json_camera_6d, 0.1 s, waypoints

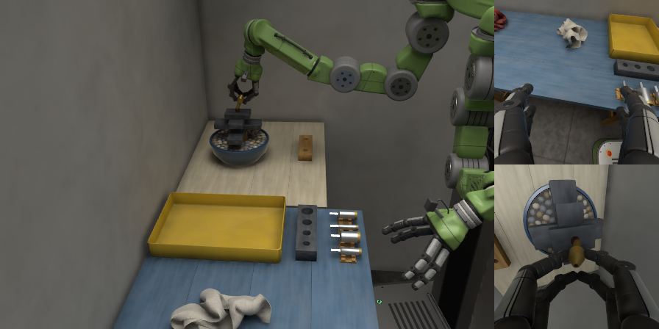R -19 -240 1669, -22 71 66, -96 -30 0, 19, tips 18 -17 147, 18 18 146, -18 7 143, -18 -6 143. L 342 203 1048, -74 60 32, -3 -51 86, 126, tips 18 74 147, 18 -74 147, -18 -74 147, -18 74 147. Base. Camera 856, -4 -86 -50
{"right": {"position": [-0.019, -0.240, 1.669], "rotation": [-0.196, 0.634, -0.748, -0.955, -0.295, 0.000], "gripper": 0.019, "thumb": [0.018, -0.017, 0.147], "index": [0.018, 0.018, 0.146], "middle": [-0.018, 0.007, 0.143], "ring": [-0.018, -0.006, 0.143]}, "left": {"position": [0.342, 0.203, 1.048], "rotation": [-0.677, -0.623, -0.392, -0.031, -0.508, 0.861], "gripper": 0.126, "thumb": [0.018, 0.074, 0.147], "index": [0.018, -0.074, 0.147], "middle": [-0.018, -0.074, 0.147], "ring": [-0.018, 0.074, 0.147]}, "base": [0.000, 0.000, 0.000]}

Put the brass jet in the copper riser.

{"right": {"position": [-0.025, -0.239, 1.669], "rotation": [-0.159, 0.696, -0.700, -0.986, -0.154, 0.071], "gripper": 0.004, "thumb": [0.018, -0.008, 0.143], "index": [0.018, 0.004, 0.141], "middle": [-0.018, 0.005, 0.142], "ring": [-0.018, -0.003, 0.141]}, "left": {"position": [0.342, 0.203, 1.048], "rotation": [-0.676, -0.624, -0.392, -0.031, -0.508, 0.861], "gripper": 0.126, "thumb": [0.018, 0.074, 0.147], "index": [0.018, -0.074, 0.147], "middle": [-0.018, -0.074, 0.147], "ring": [-0.018, 0.074, 0.147]}, "base": [0.000, 0.000, 0.000]}
